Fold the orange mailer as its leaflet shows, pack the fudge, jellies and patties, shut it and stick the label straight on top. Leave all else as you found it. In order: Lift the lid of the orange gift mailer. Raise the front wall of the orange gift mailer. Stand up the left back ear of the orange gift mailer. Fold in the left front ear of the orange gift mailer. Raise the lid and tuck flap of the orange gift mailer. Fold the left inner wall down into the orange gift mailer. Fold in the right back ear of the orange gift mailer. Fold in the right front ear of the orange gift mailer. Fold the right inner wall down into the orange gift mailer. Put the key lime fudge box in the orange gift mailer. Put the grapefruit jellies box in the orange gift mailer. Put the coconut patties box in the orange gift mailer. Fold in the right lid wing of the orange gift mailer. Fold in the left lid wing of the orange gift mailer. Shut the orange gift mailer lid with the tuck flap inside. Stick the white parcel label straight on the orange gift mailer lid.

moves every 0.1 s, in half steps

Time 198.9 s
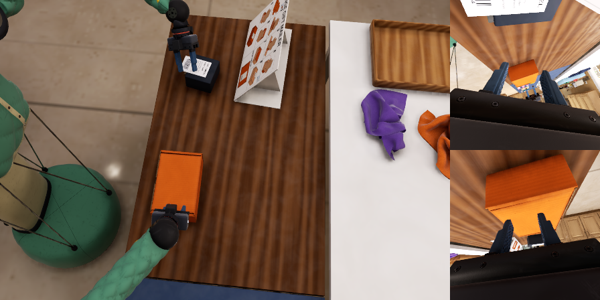C566 R464843349505578562400500508044e376778224 L469834485516570430584453472057e354762585

L483514610492502483500
R500498500501500499500 L483514610493502484500
L484514609493504484503
R497498497 L483514605492504483500
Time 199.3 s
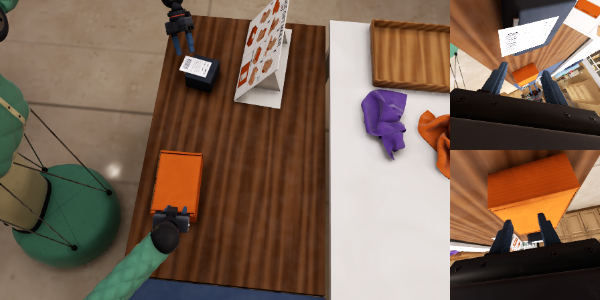C566 R465843349506577564400500509044e375779223 L465838509523563426577441474060e345749589

L486510582493502487500
L491502540
hold
hold
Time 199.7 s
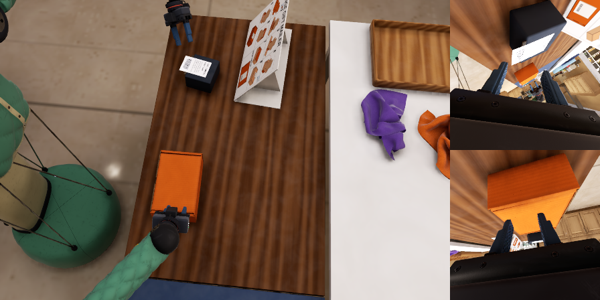C566 R465843348506577564400500509044e375779223 L464840520525559423573436475060e342745590

hold
hold
L494496497
hold
